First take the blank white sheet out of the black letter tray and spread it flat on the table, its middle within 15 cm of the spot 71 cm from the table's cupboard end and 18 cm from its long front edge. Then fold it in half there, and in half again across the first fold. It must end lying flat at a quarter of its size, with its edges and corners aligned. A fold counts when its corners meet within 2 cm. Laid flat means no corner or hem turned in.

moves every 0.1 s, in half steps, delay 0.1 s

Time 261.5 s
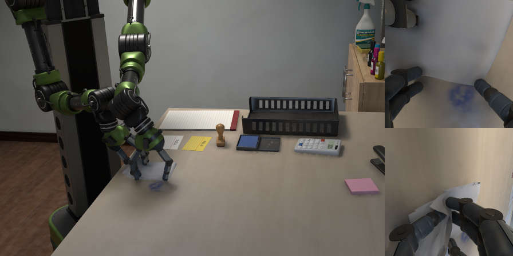C521 R450672624570568479566427486000t500492646i512504647m488505648e364635696 L459673601496600496598503478070t500544646i512457646m488457647e443593690

hold
Li500501501
L500504504
L500508504
L500510504
L500510504
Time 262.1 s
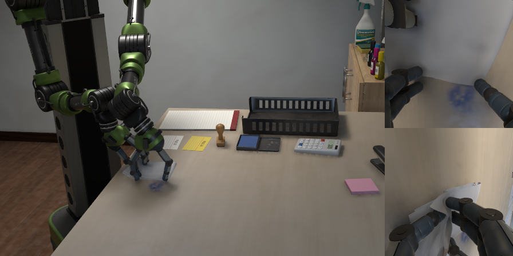C521 R450672624570568479566426486000t500492646i512504647m488505648e364635696 L459674601497600495598502478070t500544646i512457646m488457647e443594691

L500510504i500501501
L500510504t500501500
hold
L500510504
Li500502501
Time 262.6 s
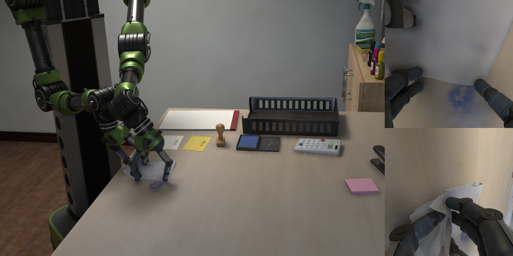C521 R450672624570568479566426486000t500492646i512504647m488505648e364634696 L459674601497600495597502478069t500543645i512457647m488457647e443592690

hold
L499510506t500502500
hold
hold
hold
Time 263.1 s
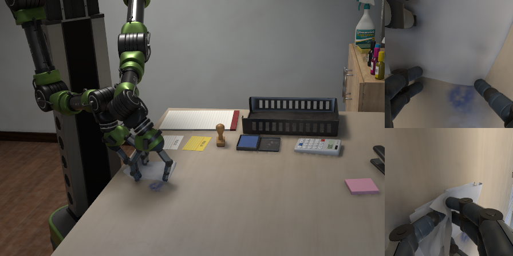C521 R450672624570568479566426486000t500492646i512504647m488505648e364634696 L459674601497600495597502478070t500544645i512457647m488457647e443592690

R498498502500498500500
R496498500500496500500 Lt500502501
R492498497500494500500
R491500495500494500500 Li500502500
R491500493500494500500
R491500493500494500500
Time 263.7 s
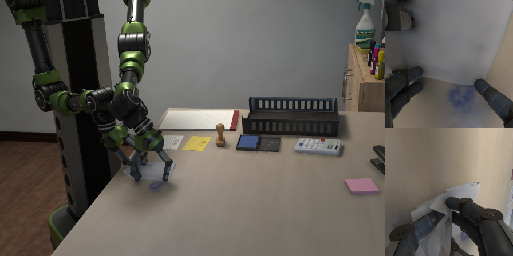C521 R449672623571567481566426488000t500492646i512504647m488505648e364634695 L459674601497600495598501478070t500544646i512457647m488457647e443592690

R491500493500494502500
R491500493500494502500
R492500495
R494500497
hold
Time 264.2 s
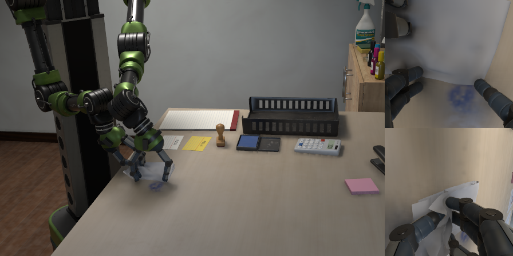C521 R448672622572568484567427490000t500492646i512504647m488505648e364634694 L459674600498600495598501479070t500544646i512457646m488457647e443592690

hold
Li500501501
hold
R498504500
R498508500
R498510500
R498510500 Lt500503500
R498508500
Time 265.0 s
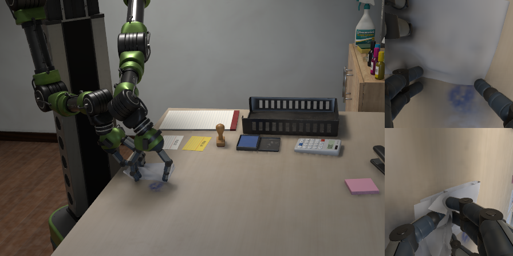C521 R448673622572568484567427490000t500492646i512504647m488505648e364634694 L459674600497600495598501479069t500544646i512457647m488457647e443592690

Li500501500
Li500499500
hold
Lt500502500
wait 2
R500506500
R500508500
hold
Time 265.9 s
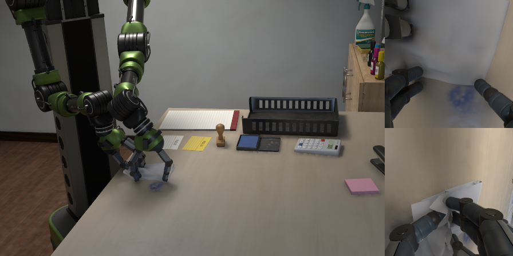C521 R448673622572568484567426490000t500492646i512505647m488505648e364634694 L459674600498600495598501479070t500544645i512457646m488457647e443592690

hold
L501502506
L501494506
R498506502 L501482506
L500468504
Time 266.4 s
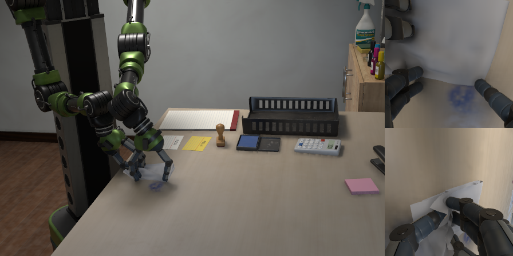C521 R448674622572568484567426490000t500493646i512505647m488505648e364634694 L459674601498600495598501479070t500545645i512457647m488457647e443593690

L500458504
L500456504t500499500
L500468502
Lt500498500
hold
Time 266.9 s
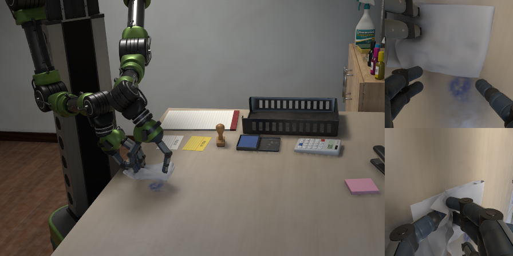C521 R448674622572568484567426491000t500493646i512505647m488505648e364634694 L459667601497600495598501478071t500545646i512457647m488457647e443598693

hold
hold
L499500512502504500500t500504500i500496500m500495500
L496502520506510499500t500508500i500492500m500492500
L493504527508514497500
L491504527508514497500
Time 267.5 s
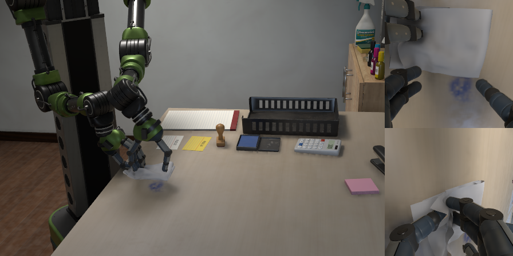C521 R448674622572568484567426491000t500493646i512505647m488505648e364634694 L459666602497600496597502476077t500548646i512453647m488453647e443599694

Lm500498500
hold
L500508502500502500500
L498516500
L498522496500498500500
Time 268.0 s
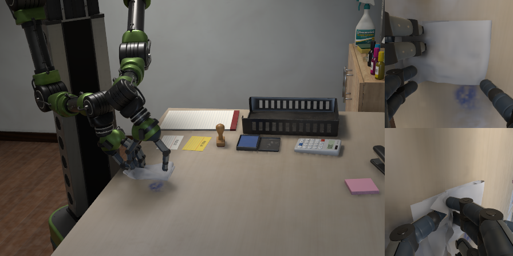C521 R448674622572568484567426491000t500493646i512505647m488505648e364634694 L457667605499600500595501470086t500552646i512449647m488449647e442602697

L499524494500496500500
L499522492500494500500
L497520492
L497516494
L498514496
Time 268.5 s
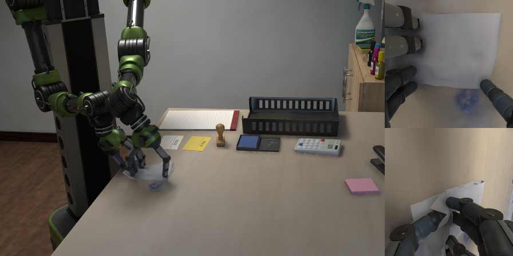C521 R448674622572568484567426491000t500493646i512505647m488505648e364634694 L457672604499600500596501472086t500552646i512449647m488449647e442597693

R500504502500500500500 Li500501500
hold
hold
Lm500502500
hold
hold
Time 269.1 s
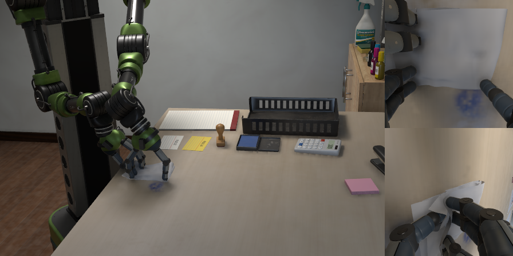C521 R448674622572567484567426491000t500493646i512505647m488505648e364634694 L457674603498600501596502472087t500552646i512448646m488448646e442594691

L500506502498498498500
L500510502i500502500
L498516502m500503500
L498520502t500501500
L500522502
L500524504m500503501
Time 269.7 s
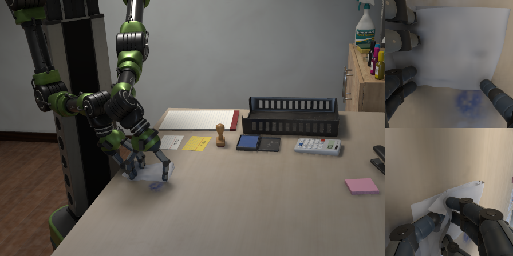C521 R448674622572567484567426491000t500493646i512505647m488505648e364634694 L457674603499600500596501473086t500552645i512449646m488448646e442592689

L500526504i500502501
Li500502502
Lm500504501
hold
Lt500502501
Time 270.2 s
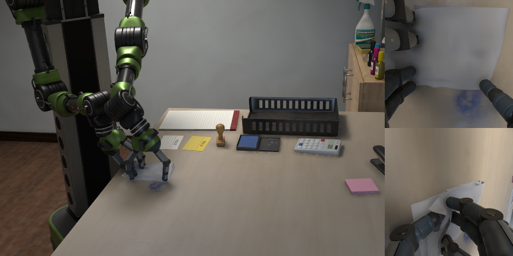C521 R448674622572567483567426491000t500493646i512505647m488505648e364634694 L457674603499600501596501472086t500551645i512448646m488448646e442587687

Lt500503501i500503502m500505501
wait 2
Li500504501m500505501
L499526506t500503500m500506501
hold
Lt500503500
hold
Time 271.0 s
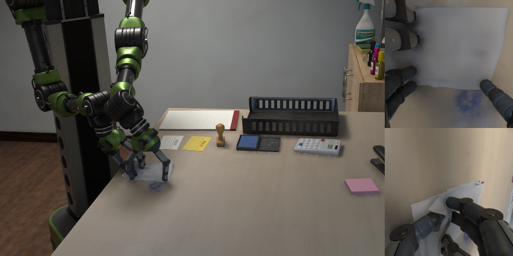C521 R448674622572567483567426491000t500493646i512505647m488505648e364634694 L457674603499600501596501472086t500552645i512449646m488448647e442587687

L500502498500500500500
L500500502498498500500
L500496504
L499478508t500502500i500502501
L499460508i500501501
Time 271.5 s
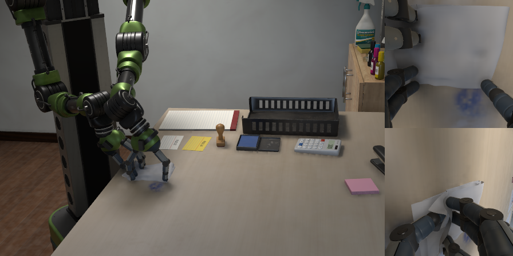C521 R448674621572567484567426490000t500493646i512505647m488505648e364634694 L457674602499600500596501473085t500554646i512451647m488452647e442591689

L499462508m500498499
L499478506t500499500i500498499m500496499
Lt500498500
Li500498499
hold
Lt500499500m500499500
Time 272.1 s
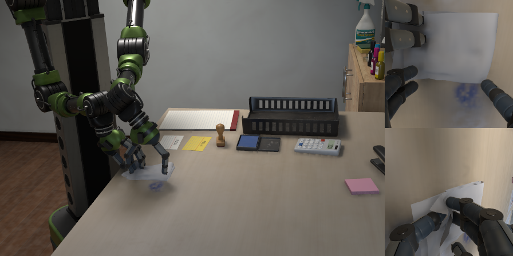C521 R448674622572567484567426491000t500493646i512505647m488505648e364634694 L457669603499600500596501473086t500553645i512449647m488450647e441597693

L500498502500502500500t500508500i500491500m500491500
L500498500500506500500t500516500i500483500m500483500
L498498496500510500500t500520500i500480500m500483501
L499498494498512500500m500488500
L499498492498516500500m500493500
L497498490498520500500
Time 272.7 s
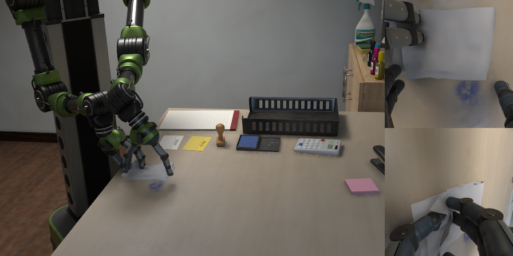C521 R448674622572567484567426491000t500493646i512505647m488505648e364634694 L457669602499600500595500468126t500573646i512428647m488430647e442597693

L497498488498524500500
L494498485496528502500
L492498483496530502500
L488498483498534500500
L484498482498536500500
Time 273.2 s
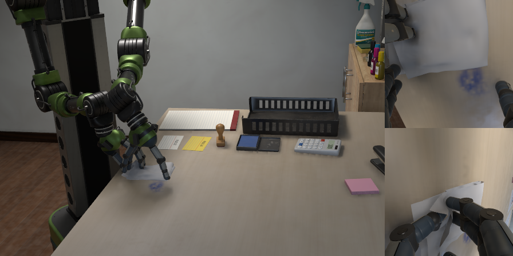C521 R448674622572567484567426491000t500493646i512505647m488505648e364634694 L455669598499600498587500450126t500574646i512427647m488427647e442598693

L480498482498540500500
L478500481498542502500
L478498479498544500500
L476498481498544500500
L473500487498544502500
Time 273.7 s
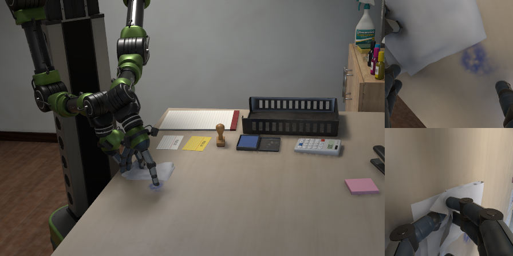C521 R448674622572567484567426491000t500493646i512505647m488505648e364634694 L451669593499600498567500426126t500574646i512427647m488427647e441597693

L473502493498542502500
L472502497498538502500
L474502499498534502500
L476502499498532502500
L480502500500528500500
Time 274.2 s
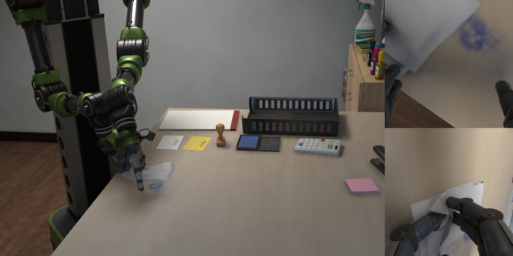C521 R448674622572567484567426491000t500493646i512505647m488505648e364634694 L445669591497600498543499410126t500574646i512427647m488427647e441598694

L482502500500524500500
L484504502500520500500
L488504503498518502500
L489504505500514502500
L493504505500512500500
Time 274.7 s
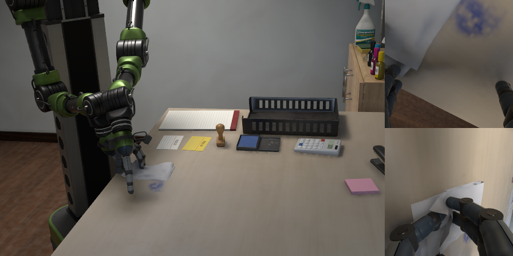C521 R448674622572567484567426491000t500493646i512505647m488505648e364634694 L441670591497600498527499404126t500574646i512427647m488427647e441599694

L495502506
hold
L500500504
hold
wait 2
L501496508
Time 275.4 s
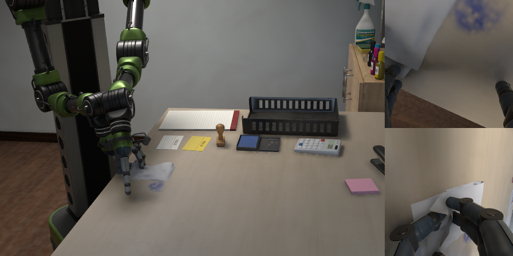C521 R448674622572567484567426491000t500493646i512505647m488505648e364634694 L440671592497600499523499403126t500574646i512427647m488427647e440600695

L503494512
L503498512
L501502506
L500508502
L500510498
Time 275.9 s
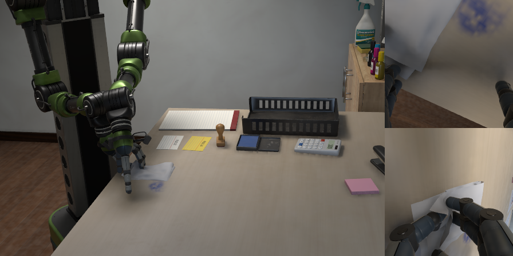C521 R448674622572567484567426491000t500493646i512505647m488505648e364634694 L441671593497600498524499403126t500574646i512427647m488427647e441602697

L498510496
L498510496
L499508494
L499506494
L499502494
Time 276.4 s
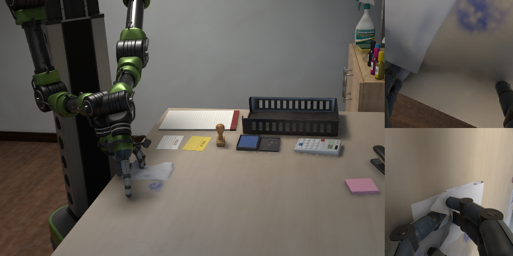C521 R448674622572567484567426491000t500493646i512505647m488505648e364634694 L440674592497600499523499403126t500574646i512427647m488427647e440599694

L499500494i500501500
L497500494
L497498492
L499498492i500503501
L499498494
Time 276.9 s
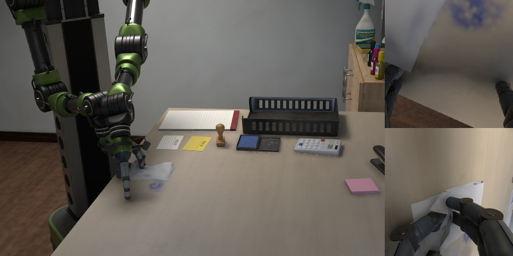C521 R448674622572567484567426491000t500493646i512505647m488505648e364634694 L440674590497600499523500403126t500574646i512425646m488427647e440594691

hold
Li500503501
hold
hold
L502490504498500502500i500502501
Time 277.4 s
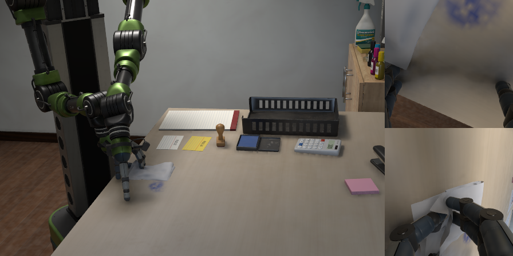C521 R448674622572567484567426491000t500493646i512505647m488505648e364634694 L440674588497600499523499403126t500574646i512427646m488427647e440589688

L501482506496500504500
L504480515495500506500i500501501
L505484523495500508500i500499500
L507494527497500508500
L505502527499500508500
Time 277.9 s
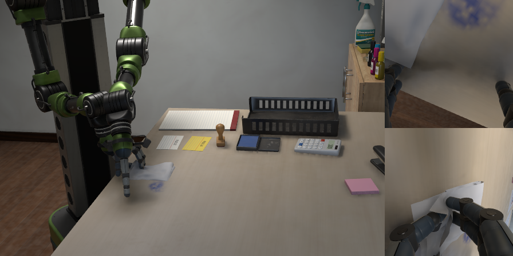C521 R448674622572567484567426491000t500493646i512505647m488505648e364634694 L440672590494600496524498403126t500574646i512428647m488427647e441599694

L502508518
L501512512
L500512504
L502512502
L502508502
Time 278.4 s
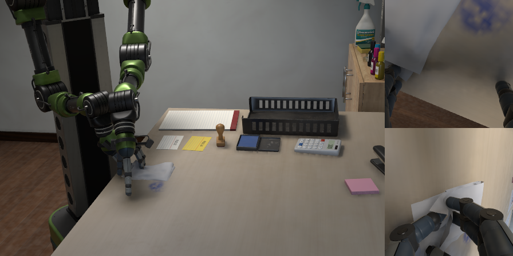C521 R448674622572567484567426491000t500493646i512505647m488505648e364634694 L440673593491600496524498403126t500574646i512428647m488427647e442604698

hold
hold
hold
L500504504
L500506504i500500499
hold
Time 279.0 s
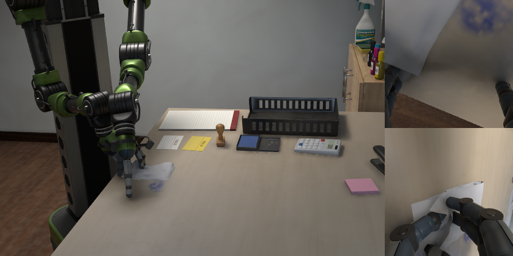C521 R448674622572567484567426491000t500493646i512505647m488505648e364634694 L440674593491600497524499403126t500574646i512427647m488427647e442603697

L500506502
L500506500
L498506496i500500501
L498506496
L497506494
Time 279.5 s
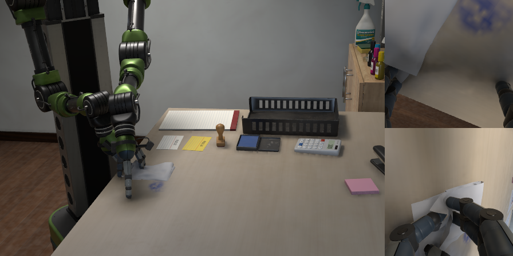C521 R448674622572567484567426491000t500493646i512505647m488505648e364634694 L440675592491600497524499403126t500574646i512424645m488427647e442601696

L497506494i500504502
L497506494
L495506493i500507503
L495506491i500508504m500501500
L495506491i500510504
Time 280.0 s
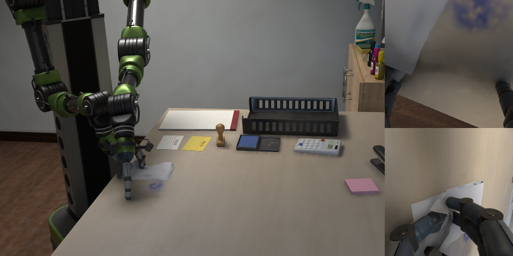C521 R448674622572567484567426491000t500493646i512505647m488505648e364634694 L440675591491600497523500403126t500574646i512421644m488426647e442597693

L497504494i500512505
Li500514505m500501500
Li500515506
Li500516506
Li500518506
Li500519506
Li500520506
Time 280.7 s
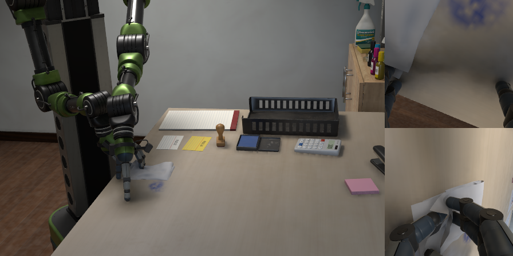C521 R447674622572567484567426491000t500493646i512505647m488505648e364634694 L440675589491600498523500403126t500574646i512423645m488427646e442594691

Li500520506
Li500520506
L500498502500500500500t500499500i500520506
L500496502498500500500i500521506
L500492502494500499500i500519506
L496488504
L491482507t500501500i500513504
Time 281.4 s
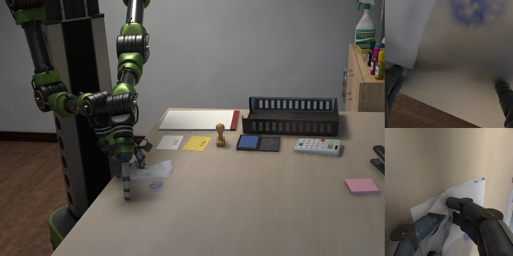C521 R447674622572567484567426491000t500493646i512505647m488505648e364634694 L440674590491600498523500403126t500573646i512431648m488427646e442595691

L489468505i500507502
L491462505i500496499
L496466502i500488496
Li500487496
Li500490497
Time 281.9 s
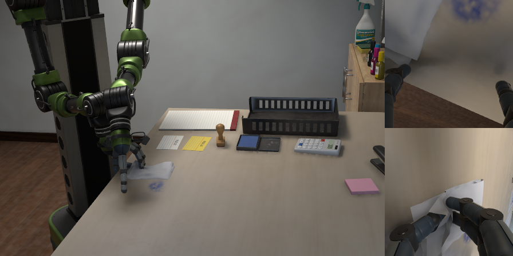C521 R448674622572567484567426491000t500493646i512505647m488505648e364634694 L438668590491600496523498403125t500575645i512437650m488427646e441600695

hold
hold
Lt500499500m500501500
L502496502t500491500i500508499m500510500
L502492502502498498500t500488500i500511499m500512500
L506490503502498496500t500489500i500510500m500511500
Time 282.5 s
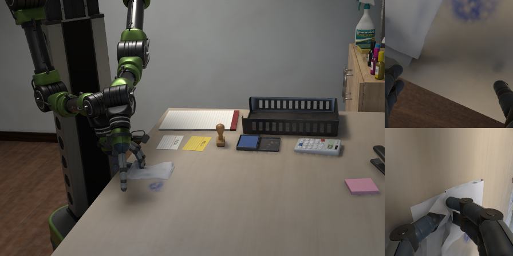C521 R448674622572567484567426491000t500493646i512505647m488505648e364634694 L438668590491600496523498403119t500569646i512433647m488434647e441600695

L508490503503498494500t500489500i500511500m500511500
L510492503503498494500t500489500i500512500m500511500
L512492501t500489500i500511500m500511500
L518494502502496496500t500489500i500511500m500511500
L526494503502496496500t500489500i500511500m500512500
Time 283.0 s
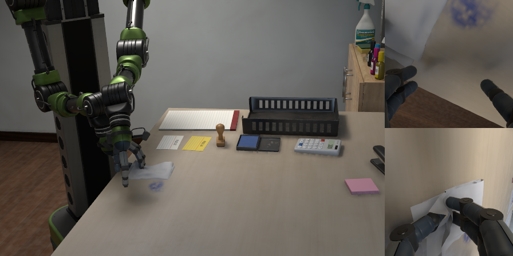C521 R448674622572567484567426491000t500493646i512505647m488505648e364634694 L440666590495600498525499403084t500551646i512450647m488451647e441599694

L536494502502496496500t500489500i500511500m500512500
L542496503502496496500t500489500i500511500m500510500
L548496503502496496500t500497500i500503500m500503500
L550496506t500498500i500502500m500503500
L549496508500498496500t500496499i500503499m500503499
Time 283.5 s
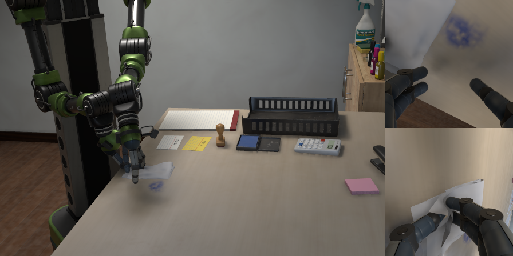C521 R448674622572567484567426491000t500493646i512505647m488505648e364634694 L448665590497600500528500404058t500538646i512463647m488464647e443598693

L547498511t500490498i500508499m500508499
L547498513t500497500i500502500m500502500
L545498515500500498500t500501500m500499500
L542498517
L542500519t500502500i500499500m500498500
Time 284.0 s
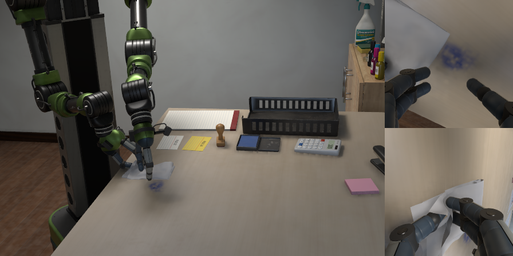C521 R448674622572567484567426491000t500493646i512505647m488505648e363634694 L458665592499600500528500404050t500534645i512466647m488468646e447600695

L536500524
L531500528
L526502535
L522500539
L516500540
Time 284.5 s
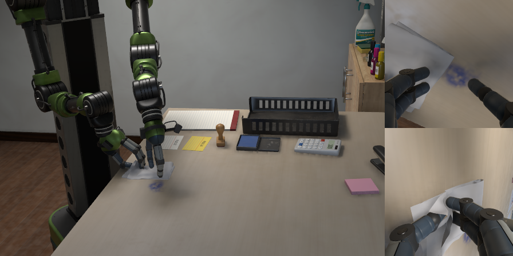C521 R448674622572567484567426491000t500493646i512505647m488505648e363634694 L465665597499600500528500404052t500535645i512466647m488466646e451605700

L512502540502500500500
L510502535
L508502533
L507502529
L505502529
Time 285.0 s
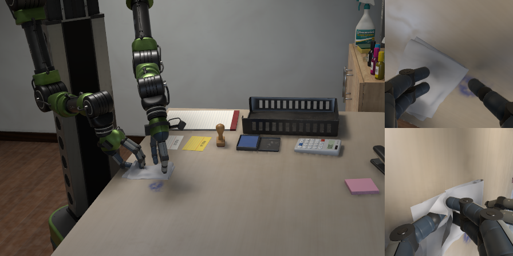C521 R448674622572567484567426491000t500493646i512505647m488505648e363634694 L468666605499600500528501404052t500535645i512466647m488466646e451612707

L503504527
L499504524
L498512518
L499520510
L500526504
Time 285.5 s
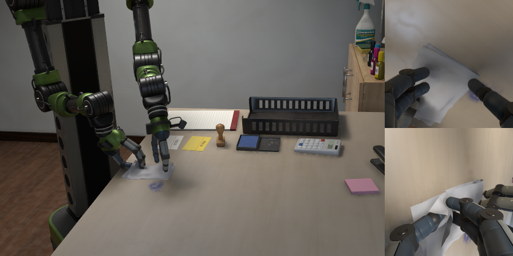C521 R448674622572567484567426491000t500493646i512505647m488505648e364634694 L468668610499600500528501404052t500535645i512466647m488466646e451616712

L500528502
L500526500
L500522502
L500514502
hold
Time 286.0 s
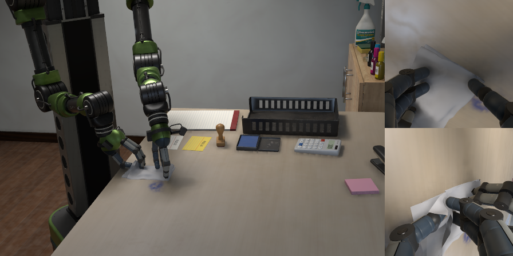C521 R448674622572567484567426491000t500493646i512505647m488505648e364634694 L468673610499600501528501404052t500535645i512466647m488466646e451617712

hold
hold
L502502502
L502506502m500499501
L500512502t500501501
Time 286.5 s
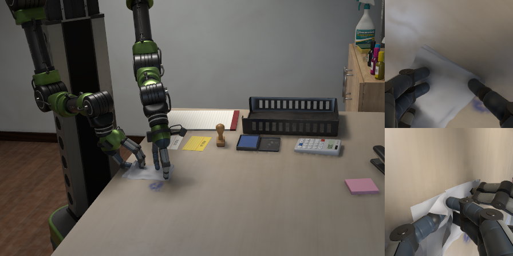C521 R448674622572567484567426491000t500493646i512505647m488505648e364634694 L468674610499600501528501404051t500535645i512466646m488467646e451617712

L500516502
L500518504
L502520504
hold
L502522504
